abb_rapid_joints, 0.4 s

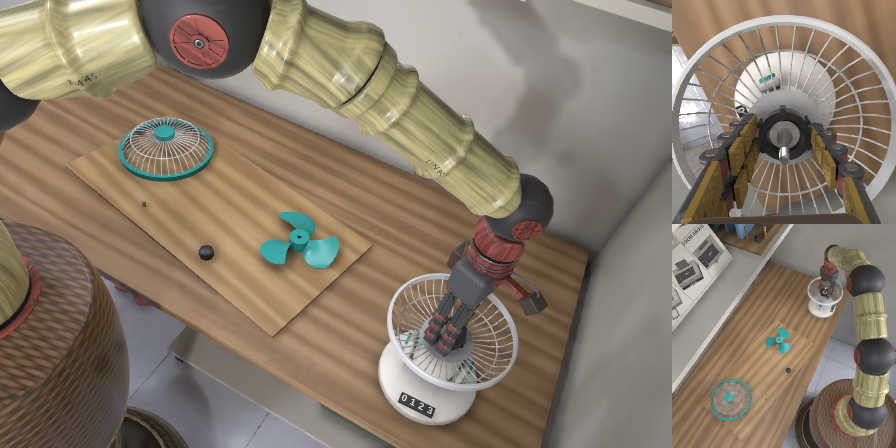R joints 72 37 22 66 0 55 -131, 257 -675 167, 0 1 -100, 86 -51 -1, 52. Torso joints 265. Camera -257 -541 866, 68 11 -72, 28 -95 12
MoveAbsJ [71.5,37.0,22.3,65.9,0.1,55.1,-131.1], vmax, fine, tool0;
g_MoveTo 51.7;
Set_torso [264.5];

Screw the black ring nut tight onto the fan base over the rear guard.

MoveAbsJ [71.4,36.8,22.6,66.3,-0.1,54.5,-86.8], vmax, fine, tool0;
g_MoveTo 41.9;
